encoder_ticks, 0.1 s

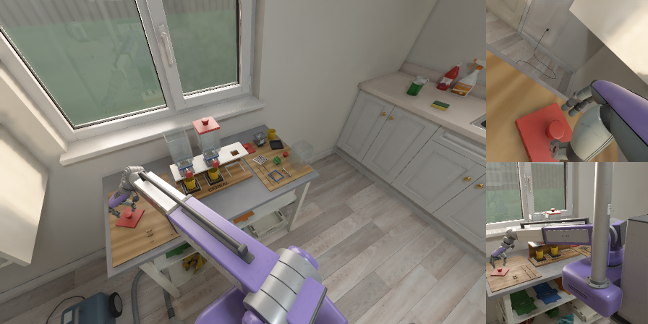R joints -15 80 218 36 -65 -73, 726 294 69, 1 0 -100, 23 97 0, 48, tips 15 16 122, 24 79 123, 6 79 123, -9 32 78, -18 32 70. Torso joints 692. Base. Camera 23 125 874, 58 -41 -71, -58 -82 0
1874,2958,218,2456,1311,1217,48,15,16,122,24,79,123,6,79,123,-9,32,78,-18,32,70,692,0,0,2048

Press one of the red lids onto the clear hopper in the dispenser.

1875,2949,220,2459,1317,1212,48,15,16,122,24,79,123,6,79,123,-9,31,77,-18,32,71,691,0,0,2048
